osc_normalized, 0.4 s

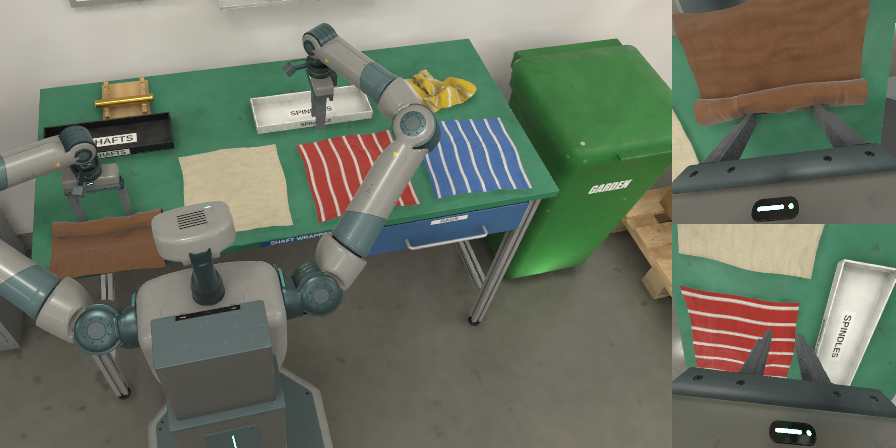R 589 -357 990, 0 0 -100, 100 1 0, 43. L 448 242 884, 0 0 -100, 3 100 0, 104. Base. Camera -653 -50 2195, 58 -18 -80, -23 -97 5

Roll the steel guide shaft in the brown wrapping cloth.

[0.000, 0.000, 0.000, 0.000, 0.000, 0.000, 0.34, -0.009, -0.003, -0.004, 0.000, 0.000, 0.000, -0.62, 0.000, 0.000, 0.000]
